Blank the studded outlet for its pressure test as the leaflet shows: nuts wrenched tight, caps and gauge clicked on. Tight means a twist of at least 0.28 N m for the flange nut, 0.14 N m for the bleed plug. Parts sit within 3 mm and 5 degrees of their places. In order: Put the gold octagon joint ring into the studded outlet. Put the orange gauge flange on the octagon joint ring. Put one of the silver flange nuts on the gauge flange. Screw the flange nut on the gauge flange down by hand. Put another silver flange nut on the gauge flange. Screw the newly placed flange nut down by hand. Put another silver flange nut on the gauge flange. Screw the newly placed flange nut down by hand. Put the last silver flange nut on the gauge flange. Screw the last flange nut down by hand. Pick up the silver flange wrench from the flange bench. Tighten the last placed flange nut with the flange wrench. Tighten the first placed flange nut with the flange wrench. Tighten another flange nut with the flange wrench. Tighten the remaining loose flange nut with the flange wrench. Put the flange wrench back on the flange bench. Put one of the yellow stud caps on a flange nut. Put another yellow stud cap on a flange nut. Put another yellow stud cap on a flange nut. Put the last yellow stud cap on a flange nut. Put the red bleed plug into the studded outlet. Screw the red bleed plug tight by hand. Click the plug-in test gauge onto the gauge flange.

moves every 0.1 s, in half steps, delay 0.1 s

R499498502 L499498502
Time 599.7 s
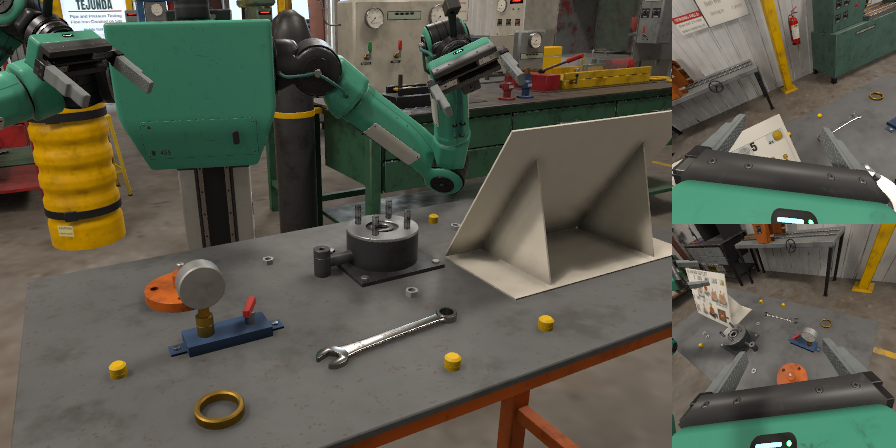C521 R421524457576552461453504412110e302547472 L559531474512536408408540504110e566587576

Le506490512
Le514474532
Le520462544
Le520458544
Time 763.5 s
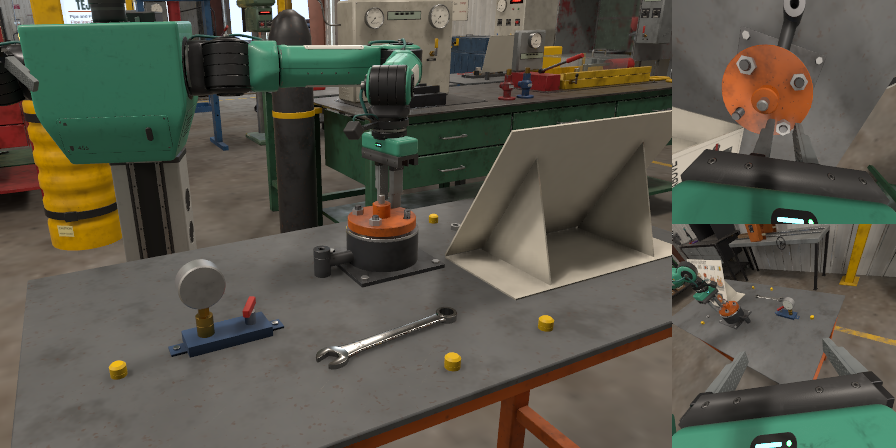C521 R368524474574552459449504414110e249547493 L523584499500600500439500579027e539527591

L499498502500384500500
L499498502500384500500
L498498503500384500500
L496498502499384502500
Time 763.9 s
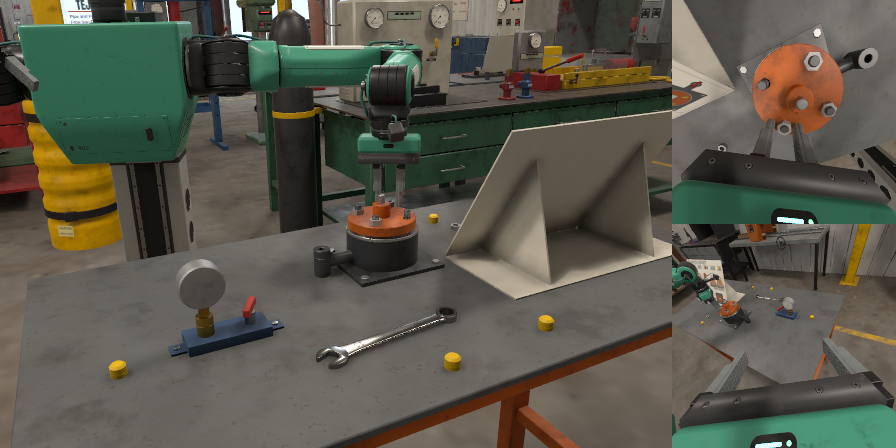C521 R368524474574552459449504414110e249547493 L524584499500600500400500506027e539527591

L497496501499384502500
L499498502500384500500e499504494
L499498502500384500500
L497496501500386500500
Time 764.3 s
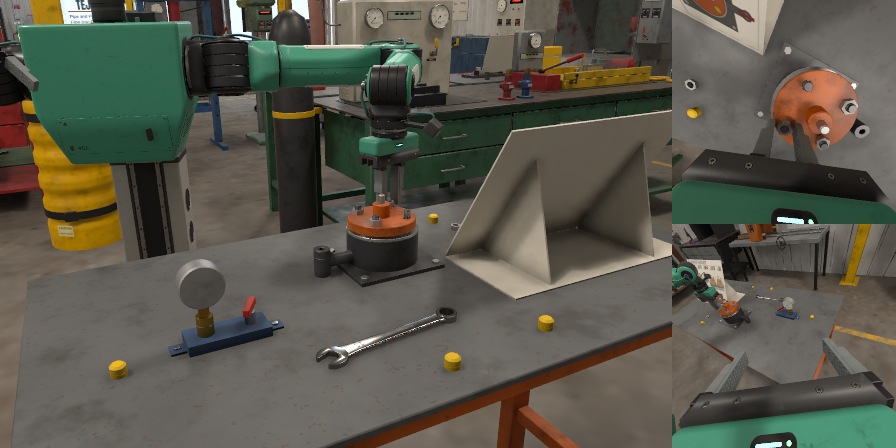C521 R368524474574552459449504414110e249547493 L523584499500600500431500428027e539527591

L498498503500384500500
L498498503499384502500
L498498503499388502500
L497496501500414500500
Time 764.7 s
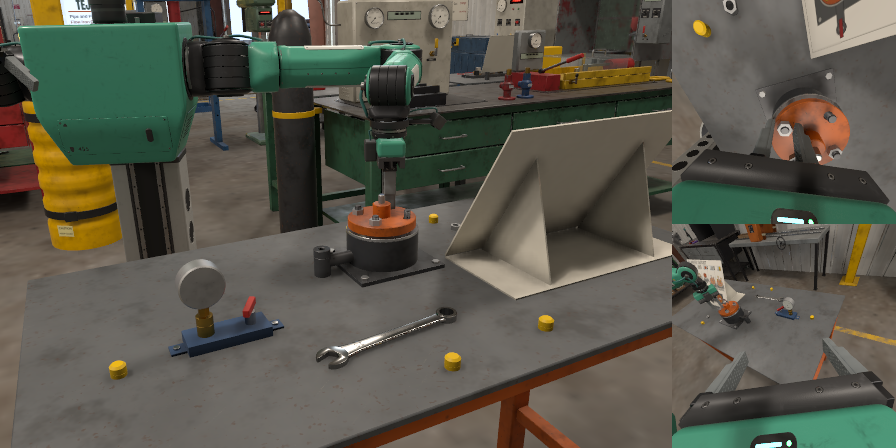C521 R368524474574552459449504414110e249547493 L523584499500600500509500400027e539527591

Re502502501 L497498501500444500486e502506494
Re495494504 L497498501500472500500
L498496503500490500500
hold
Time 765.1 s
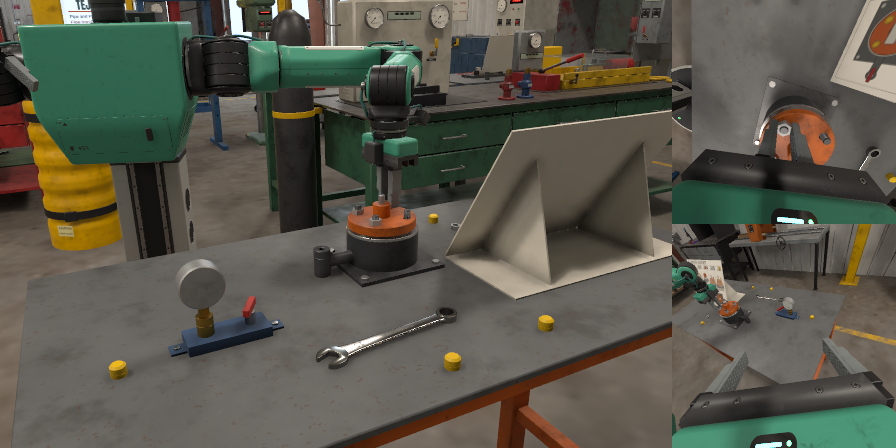C521 R368525473574553459449504414110e249547493 L523584498500600500553500415018e539528591

L498496503500506500500
L498498503500538500500
L498498503500574500500
L498498503501600498500
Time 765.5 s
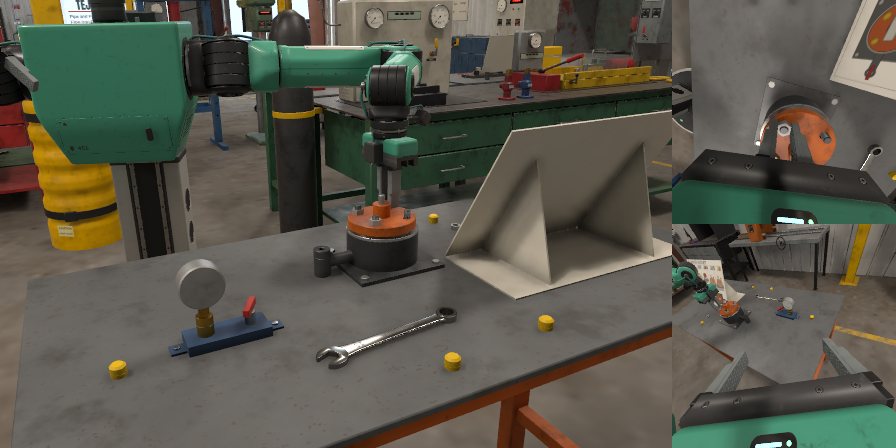C521 R368524473574552459449504414110e249546494 L523584498500600500544500410018e539528591

L498498503501612498500
L498498503501616498500
L498498503501616498500
L498498503501616498500e499504497
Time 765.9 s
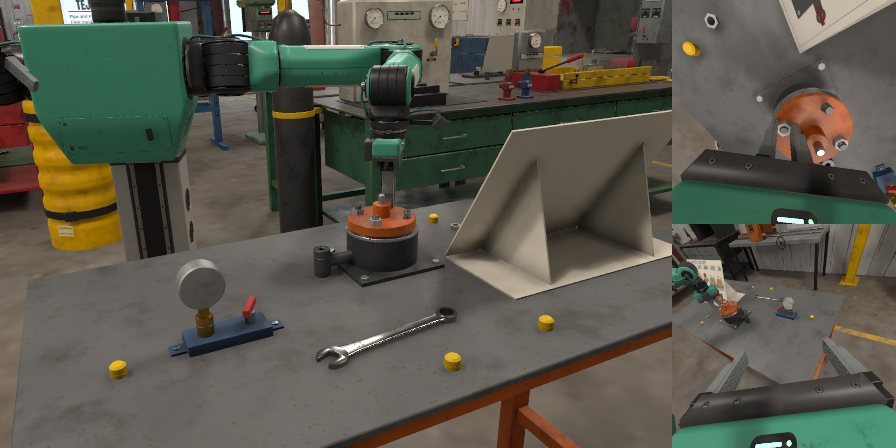C521 R368524474574552459449504414110e249546494 L523584498500600500468500405018e539527591

L498498503499618497500
L498498503499616497500
L498498503501616498500
L498498503501616498500
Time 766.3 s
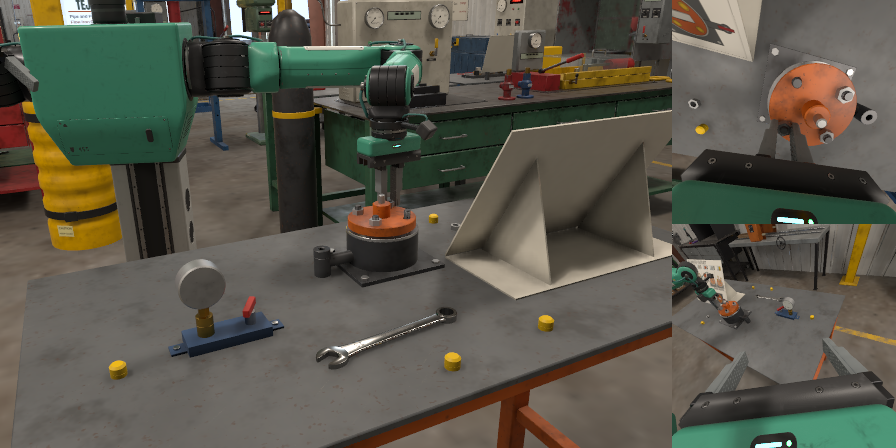C521 R368525473574552459449504414110e249547493 L523585498500600500412500453018e539527591

L498498503501616498500
Re502502501 L498498503501616498500e499506497
L498498503499616497500
L498498503499616497500
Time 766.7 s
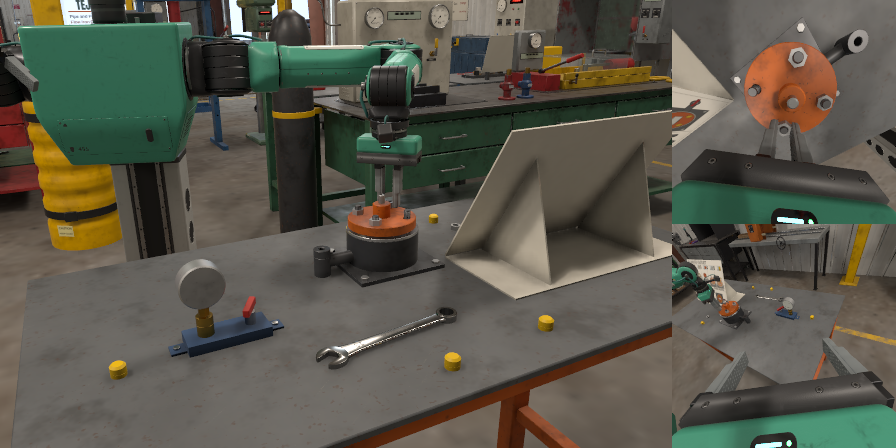C521 R368524473574552459449504414110e249547493 L523585498500600500411500545018e539527591

L499498504499618497500
L498498503501616498500
L498498503499614497500
L498498503499616497500
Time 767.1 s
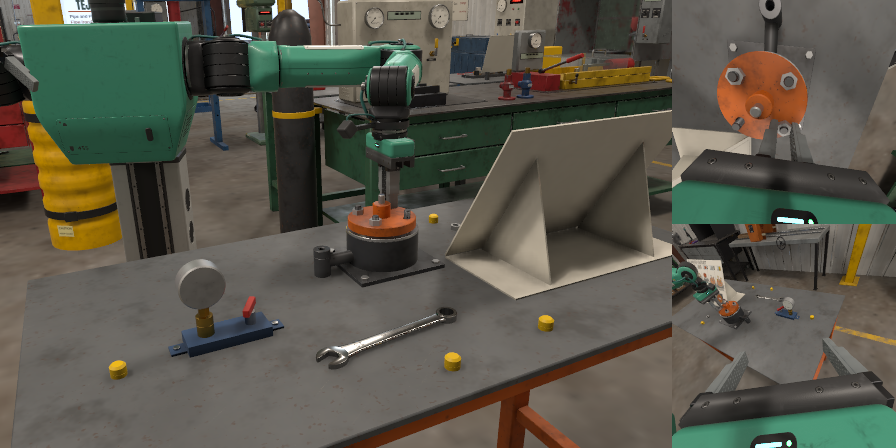C521 R368525474574552459449504414110e249547494 L523585498500600500476500597018e539527591

L498498503501616498500e497504498
L498498503501616498500
L498498503501616498500
L498498503499616497500
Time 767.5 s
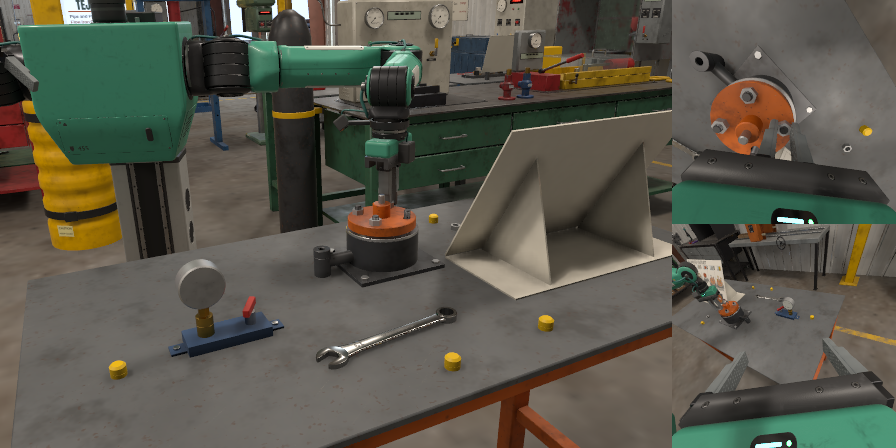C521 R368525474574552459449504414110e249547493 L523585498500600500549500587018e539528591

L498498503499610497500
L498498503501588498500
L498498503500558500510
L498498503500530500509
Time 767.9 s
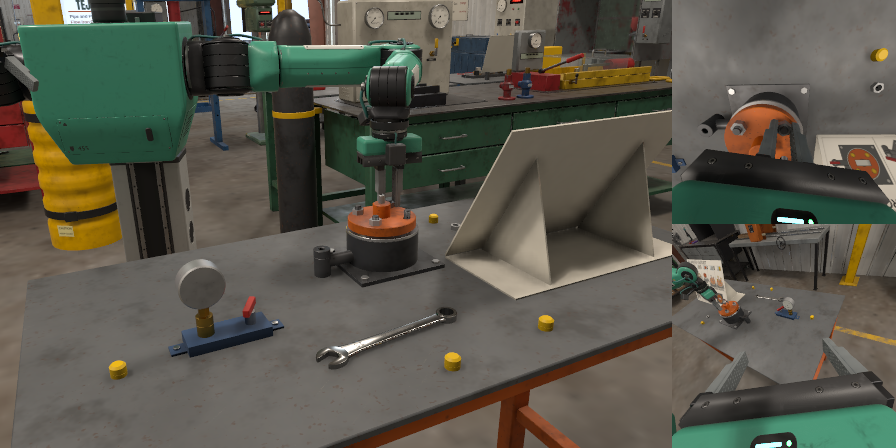C521 R368524474574552459449504414110e249547493 L523585498500600500598500518018e539527591

hold
hold
hold
hold
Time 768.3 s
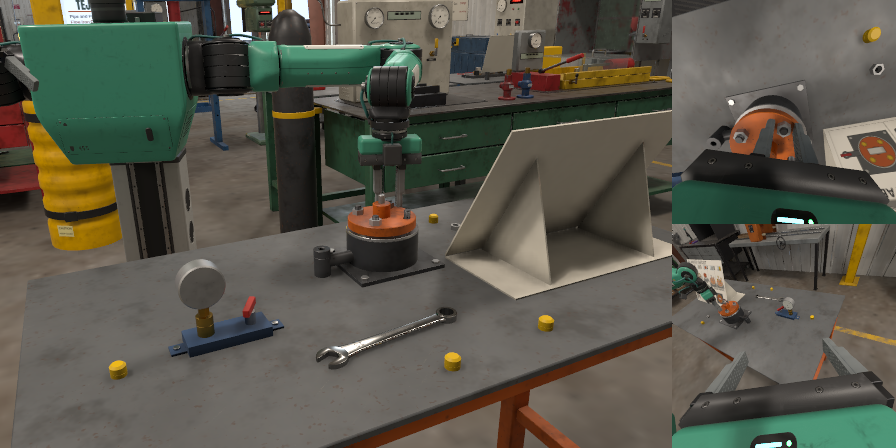C521 R368524474574552459449504414110e249547493 L523585499499600500600501504027e539527591

hold
L499496502500462500500
L499496502500422500500e499504497
L498498503500400500500
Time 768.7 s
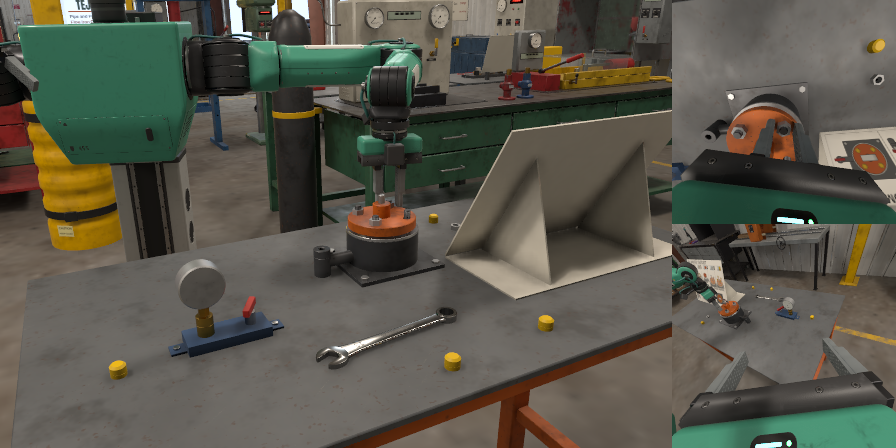C521 R368524474574552459449504414110e249547494 L523585499500600500599501515027e539527591

L498498503500390500500
L497498501499386502500
L497496501499384502500
Re502502501 L499496502499384502500e501504496
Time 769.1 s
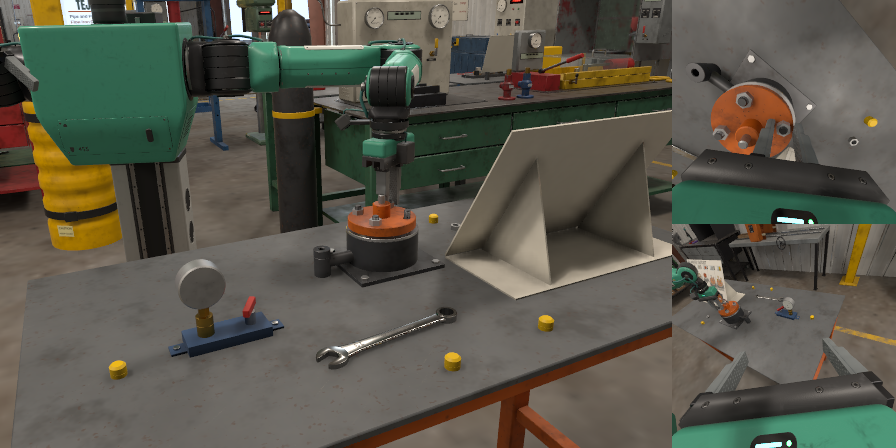C521 R368524474574552459449504414110e249547493 L523585499500600500559500581027e539527591

L499498502500384500500
L499498502500384500500
L498498503499384502500
L497496501499384502500
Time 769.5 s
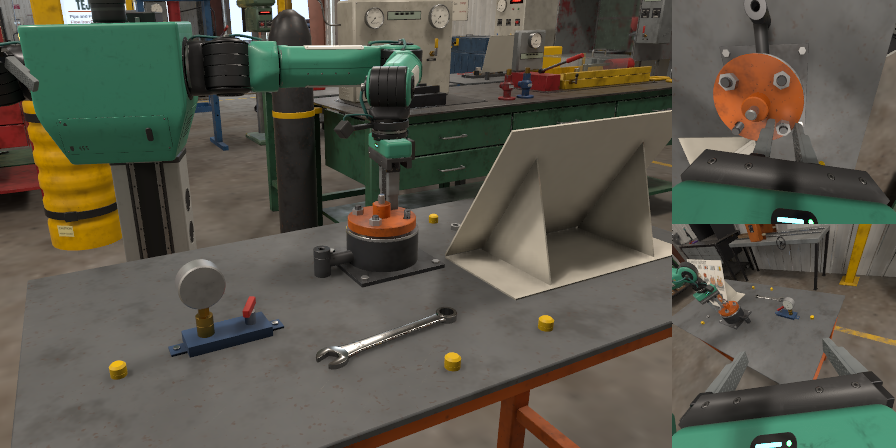C521 R368524474574552459449504414110e249547493 L524585499500600500467500595027e539527591

L496498502499384502500
Re500504500 L496498502500384500500e501506496
L498498503500384500500
L500496500500386500500
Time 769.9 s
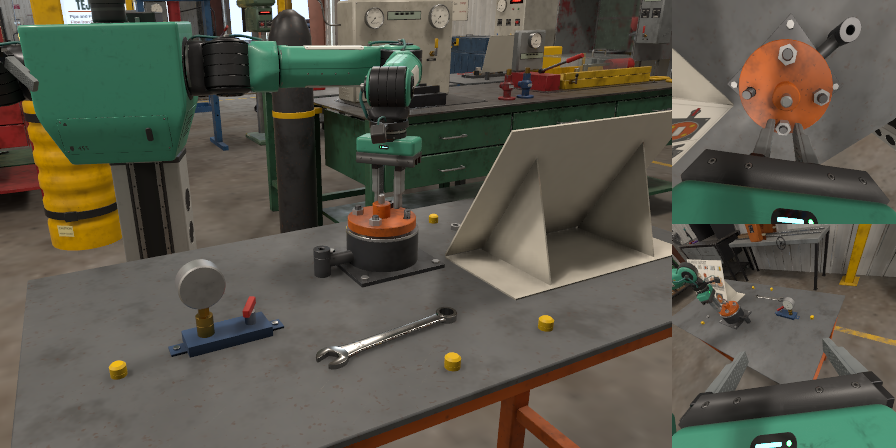C521 R368524474574552459449504414110e249547493 L523585499500600500407500536027e539527591

L499498502499386502500
L497498501499384502500
L498498503500384500500
L498496503500384500500
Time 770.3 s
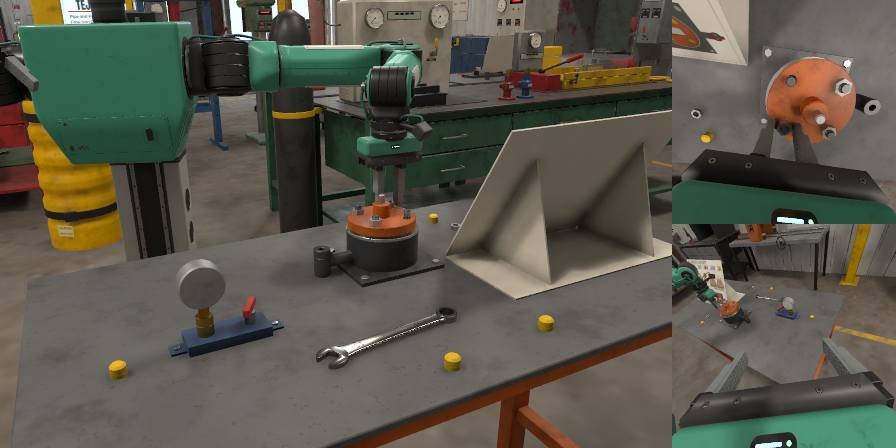C521 R368524474574552459449504414110e249547493 L523585498500600500411500454027e539527591

L499496502500384500500e499502494
Re496496502 L497498501499384502500
L497498501499384502500
L498498503500386500500e499502494
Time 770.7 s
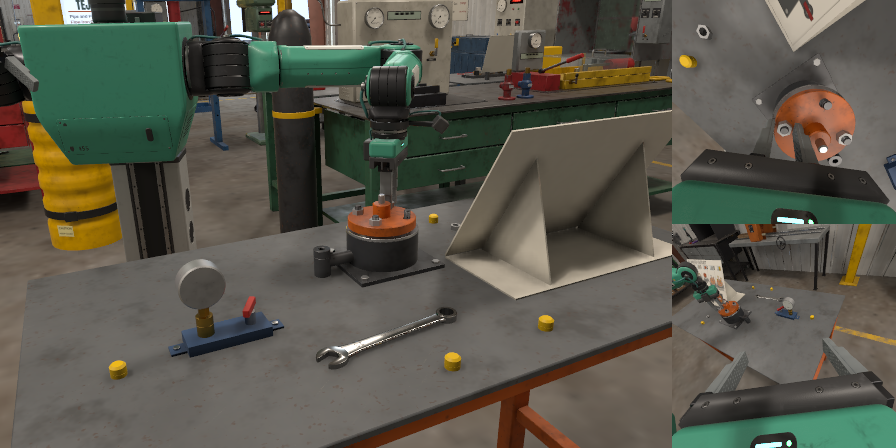C521 R368524474574552459449504414110e249547493 L523585498500600500467500406027e539527591

L498498503500390500500
L497496501500414500500
L499498502500442500486
L499498502500472500500
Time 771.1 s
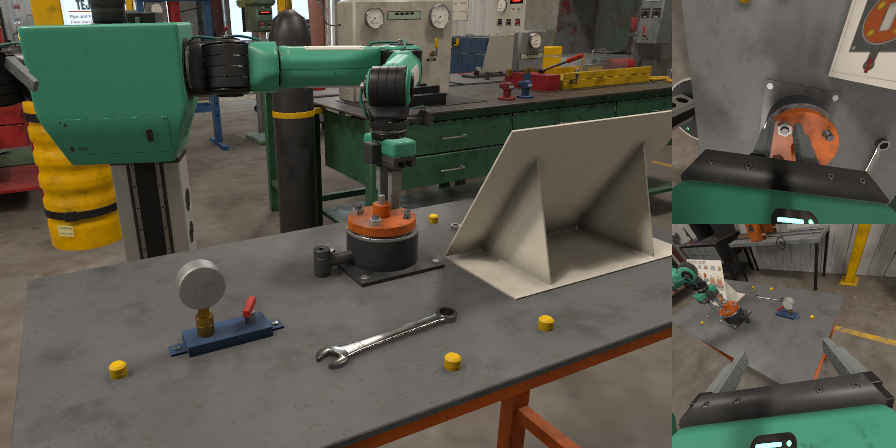C521 R368524474574552459449504414110e249547493 L523585499500600500546500411027e539527591

L498496503499490502500
hold
L498496503500506500500
L498496503501538498500
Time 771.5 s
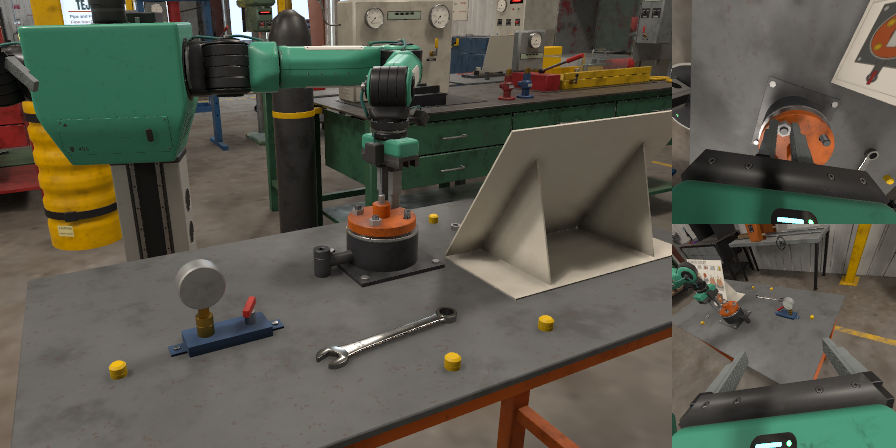C521 R368524473574552459449504414110e249547493 L523585498500600500554500416018e539527591

L498498503501574498500
L498498503501600498500
Re499502502 L498498503501612498500e501504496
L498498503501616498500
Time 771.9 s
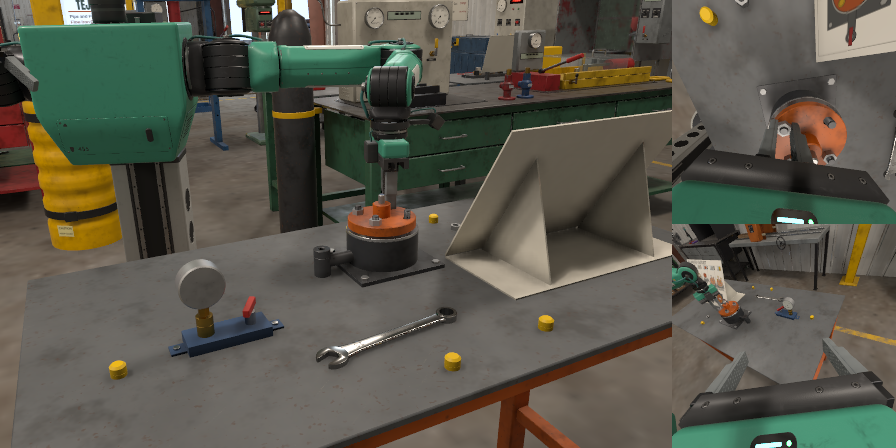C521 R368524474574552459449504414110e249547493 L524585498500600500511500401018e539527591

L498498503499616497500
L497498505499618497500
L497498505501618498500
L497498505501616498500
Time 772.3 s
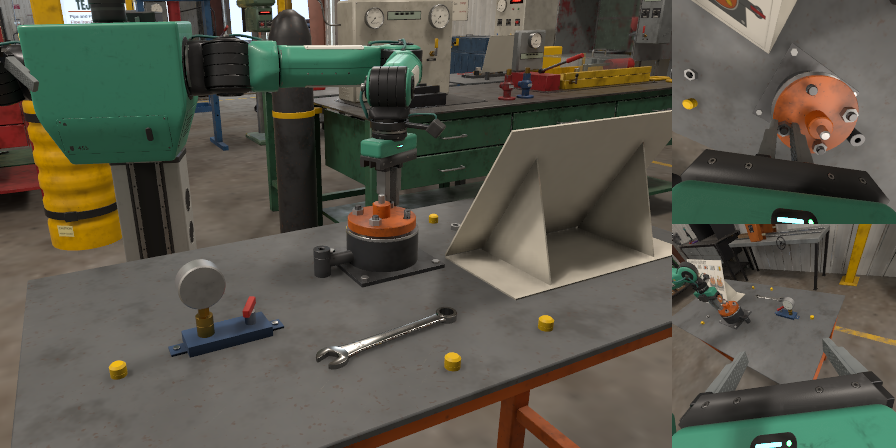C521 R368525473574552459449504414110e249547494 L523585498500600500424500435018e539527591

L497498505501616498500e497504498
L497498505501616498500
L498498506501618498500
L498498506501618498500
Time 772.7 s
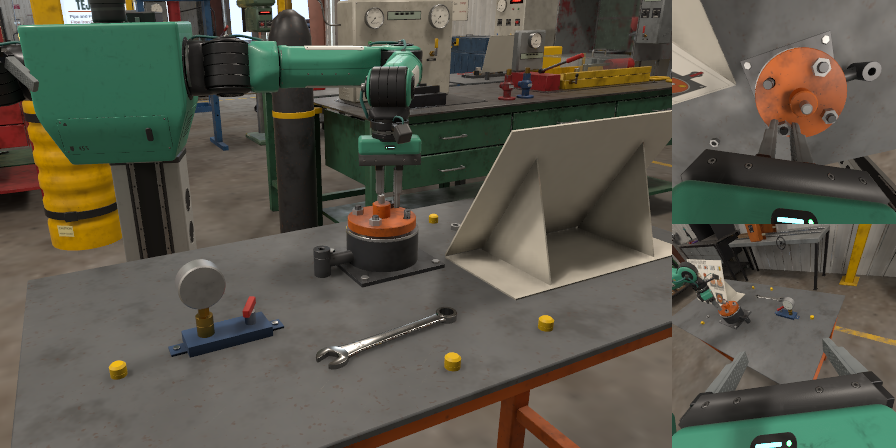C521 R368525473574552459449504414110e249547494 L523585498500600500400500504018e539528591

L499498504499616497500
L499498504499616497500
L499498504499616497500e499502494
L499498504499616497500
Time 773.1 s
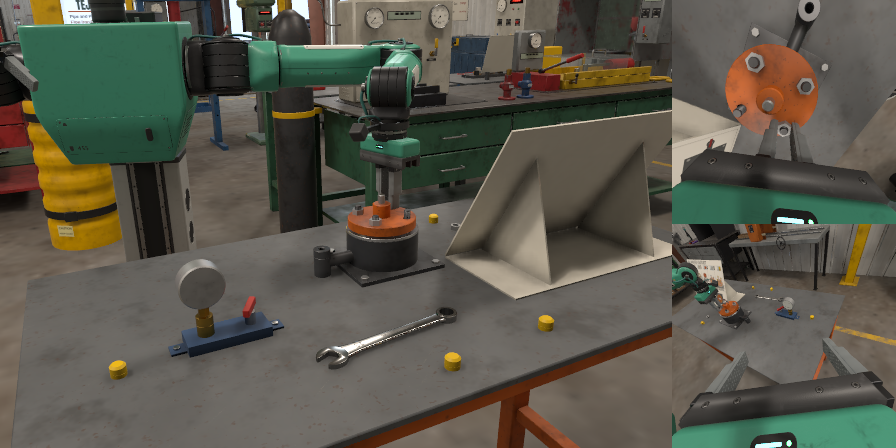C521 R368524474574552459449504414110e249547494 L523585498499600499446500584018e539527591

L499498504499618497500
L499498504499618497500
L499498504499616497500
Re502502501 L499498504499616497500e501506496
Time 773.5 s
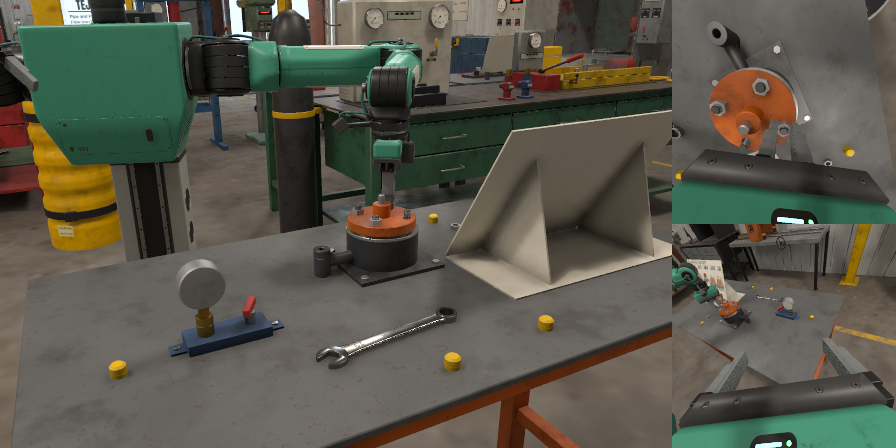C521 R368524474574552459449504414110e249547493 L523585498499600500529501596018e539527591

L499498504499618497500
L498496503499616497500
L498498503499610497500
L498496503499588497500
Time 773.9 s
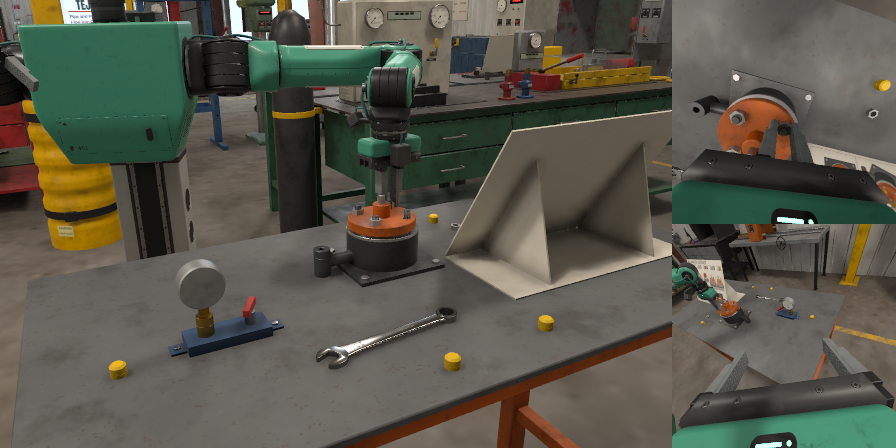C521 R368525474574552459449504414110e249547493 L523585498499600500591501541018e539527591

L498496503499558497510
L498496503501530498509
hold
L499498502
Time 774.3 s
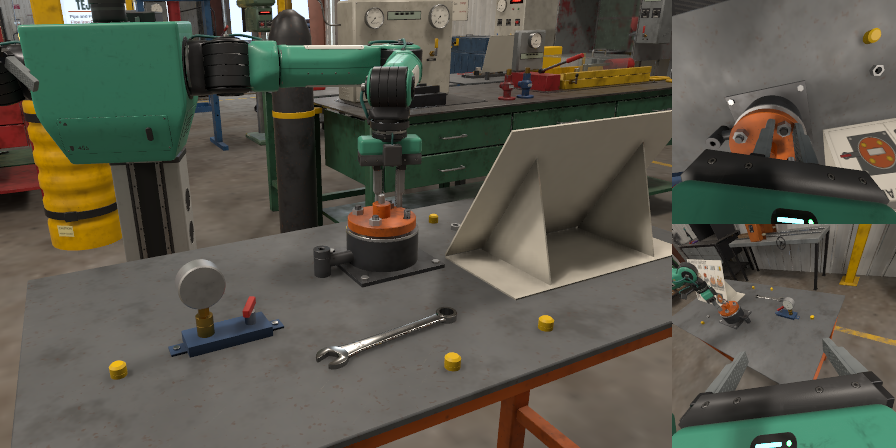C521 R368524474574552459449504414110e249547493 L523585499500600500600500504027e539527591

hold
hold
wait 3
L497498501498462499500
L497498501500422500500
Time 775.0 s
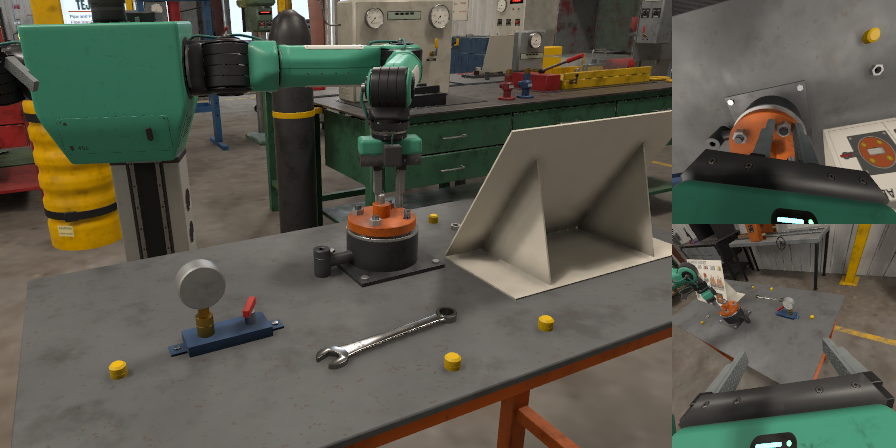C521 R368524474574552459449504414110e249547493 L523585499500600500600500507027e539527591

L498498503499398502500e499504497
L499496502499390502500
L499496502499386502500
L499496502500384500500
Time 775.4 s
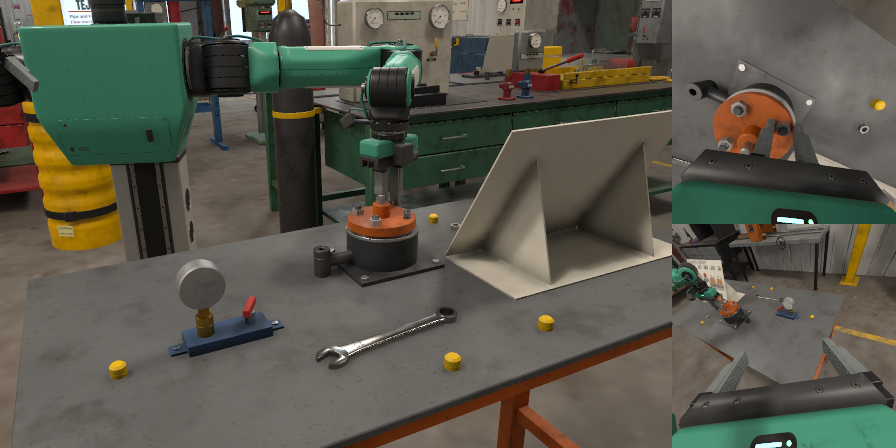C521 R368524474574552459449504414110e249547493 L523585498500600500567500574027e539527591

L498498503500384500500
L496498502499384502500
Re502502501 L496498502499384502500e499506497
L499496502500384500500
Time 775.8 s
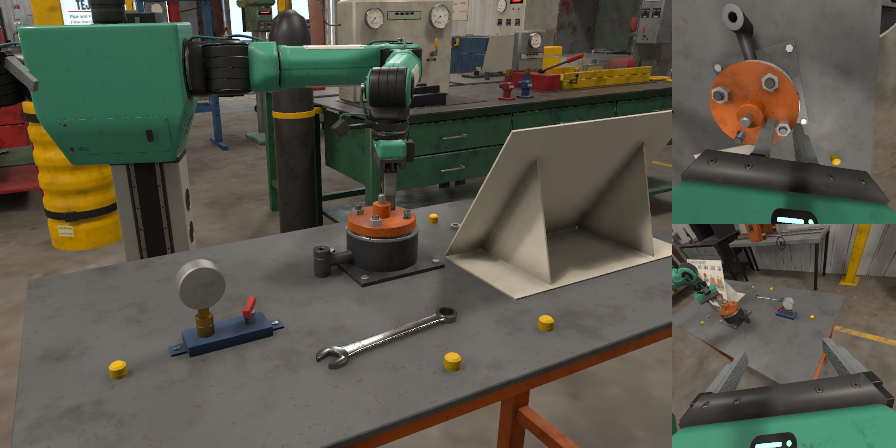C521 R368524474574552459449504414110e249547493 L523585499500600500488500599027e539527591

L500496500500384500500
L499500502499386502500
L496498502499386502500
L498496503500384500500
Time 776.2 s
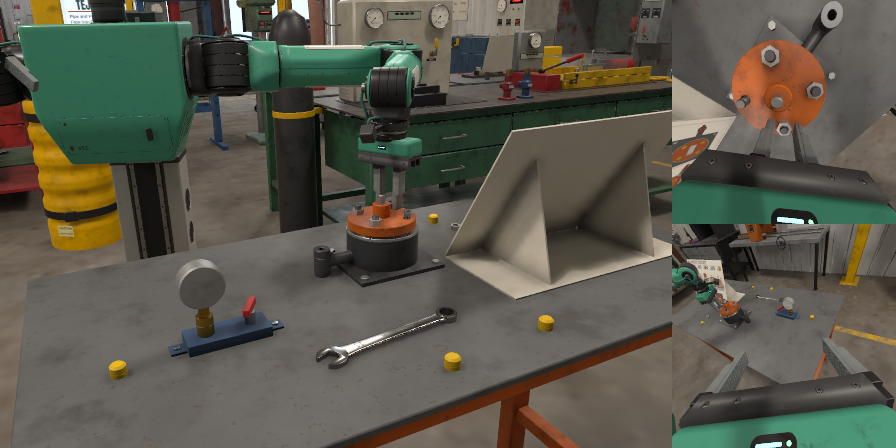C521 R368525474574552459449504414110e249547493 L524585498500600500417500556027e539527591

L498498503500384500500e499502494
Re496494502 L497498501500384500500
L497498501500384500500
L499498502500384500500
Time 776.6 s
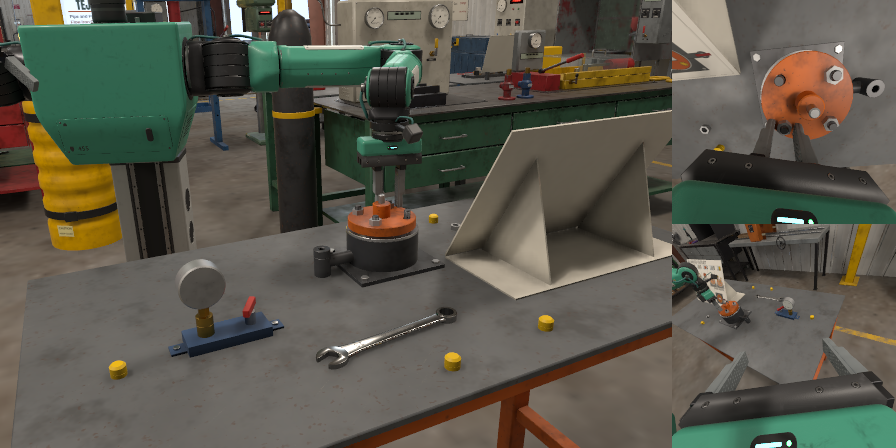C521 R368524473574552458449504414110e249547493 L523585498500600500404500473027e539527591

L499498502499386502500e499504497
L499496502499386502500
L498496503500384500500
L496498502500384500500
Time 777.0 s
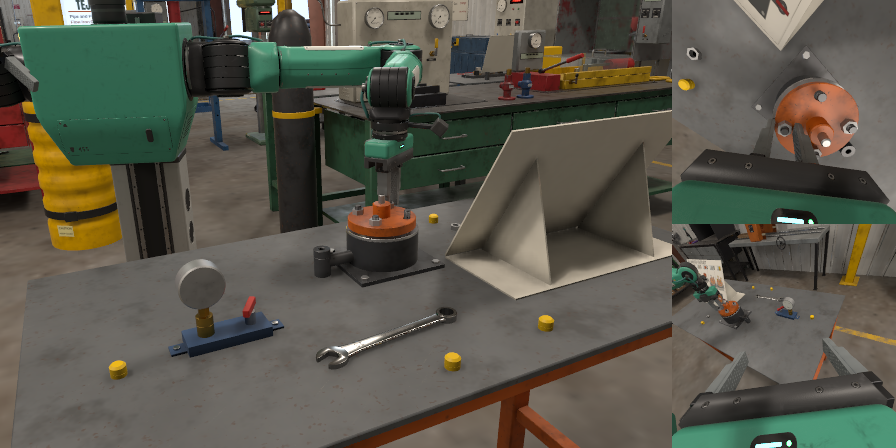C521 R368524474574552459449504414110e249547493 L524585498500600500457500410027e539527591

L496498502500384500500
Re502502501 L499498502500388500500e501506496
L499498502500414500500
L497496501499444502486
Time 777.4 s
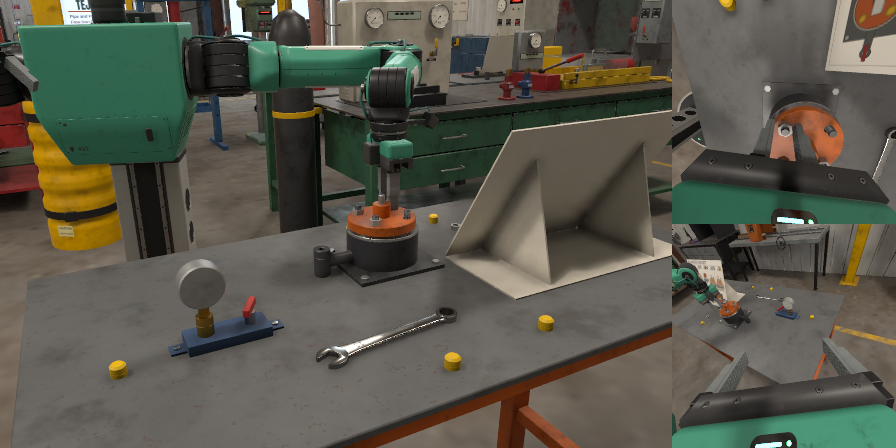C521 R368524474574552459449504414110e249547493 L523585499500600500537500407027e539528591

L498498503500472500500
L498498503500490500500
hold
L498498503500506500500
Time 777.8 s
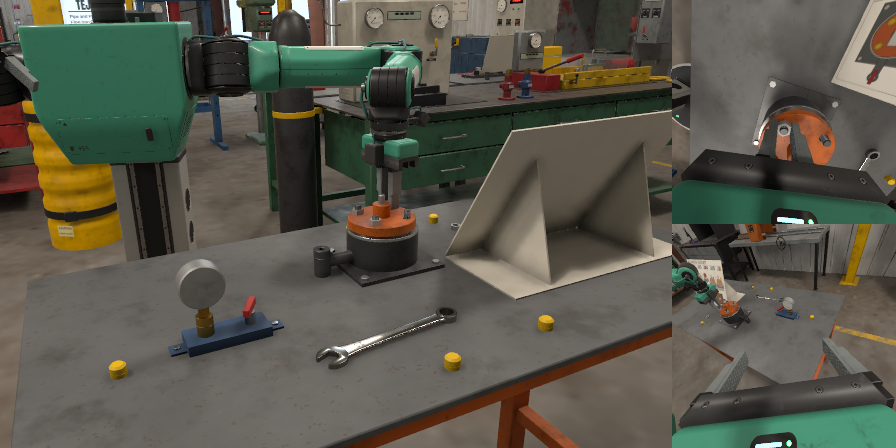C521 R368524474574552459449504414110e249547493 L523585498500600500554500416018e539528591

L498498503500536500500
L498498503501570498500
L498498503501594498500
L498498503501604498500
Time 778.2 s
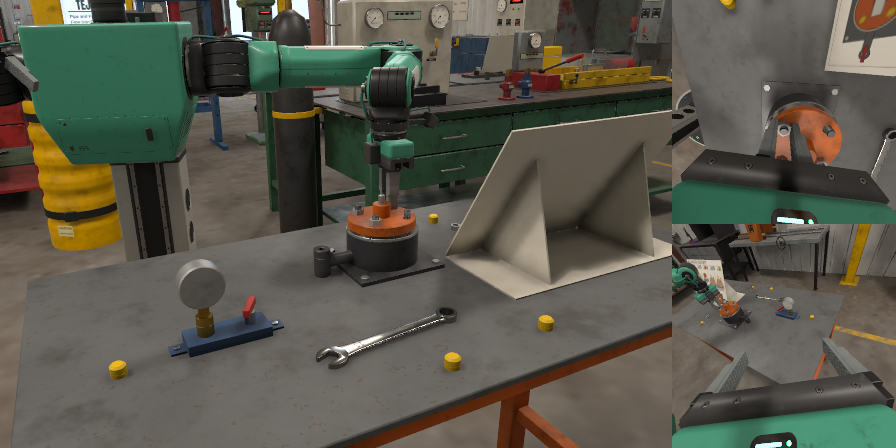C521 R368524474574552459449504414110e249547493 L523585498500600500522500402018e539528591

L498498503501608498500
L498498503499610497500
L498498503499608497500e498502496
L498498503501608498500
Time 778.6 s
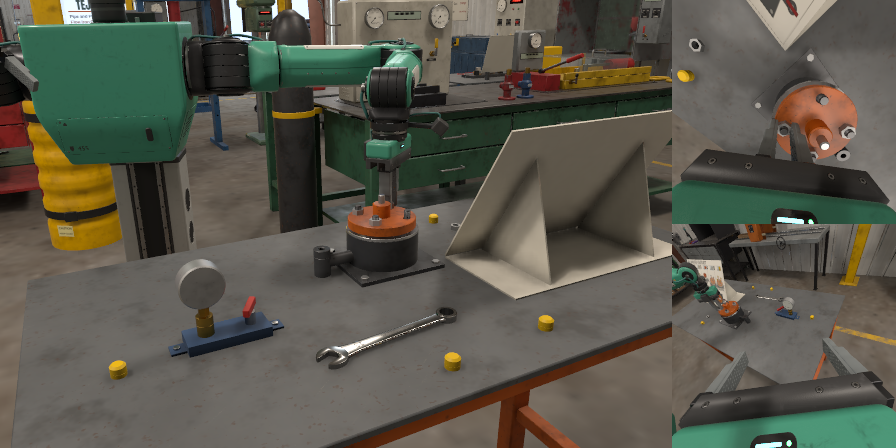C521 R368524474574552459449504414110e249547493 L523585498500600500455500411018e539527591

L498498503501610498500
L498498503501610498500
L498498503499608497500
L498498503499608497500e498504499
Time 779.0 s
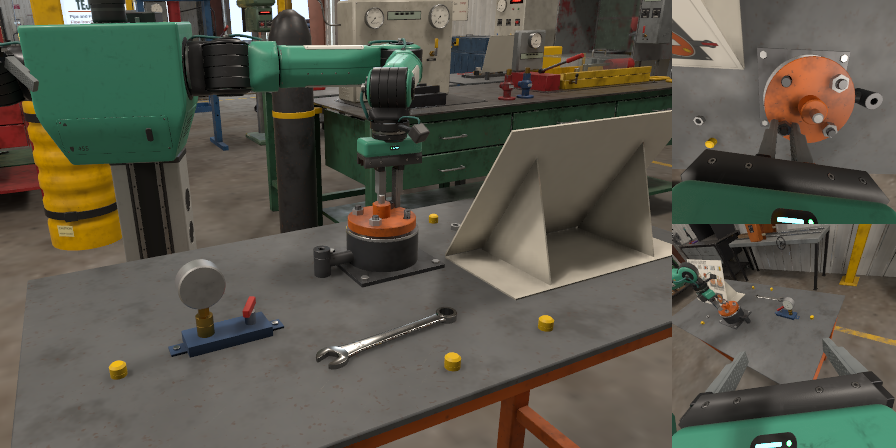C521 R368524474574552459449504414110e249547493 L523585498500600500402500481018e539527591

L499498504501608498500
L499498504501608498500
L498498503499608497500
L498498503499608497500
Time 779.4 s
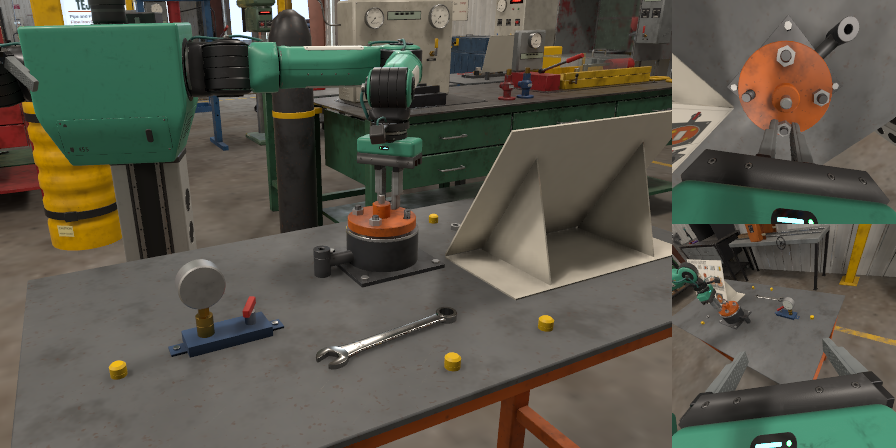C521 R368524473574552459449504414110e249547493 L523585498499600500418500557018e539527591

L499498504499608497500
Re502502501 L499498504499608497500e499506497
L499498504499608497500
L498498503499604497500
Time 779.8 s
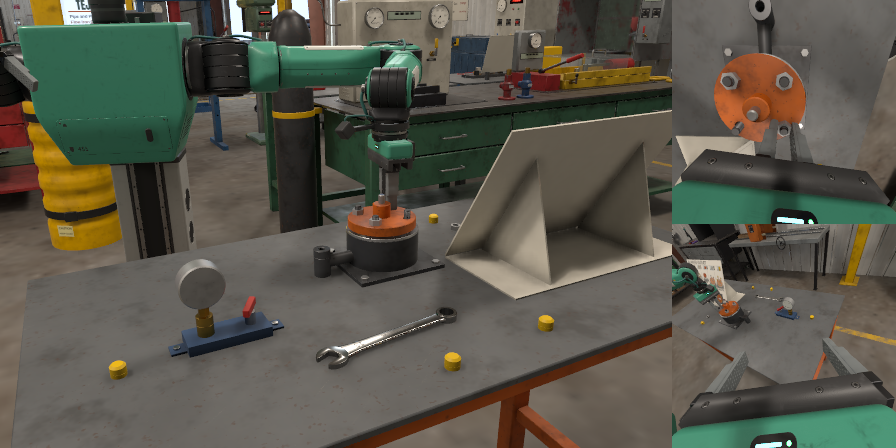C521 R368524473574552459449504414110e249547493 L523585498499600500484500599018e539527591

L498498503499582497500
L498498503501556498500
L498498503501528498500
hold
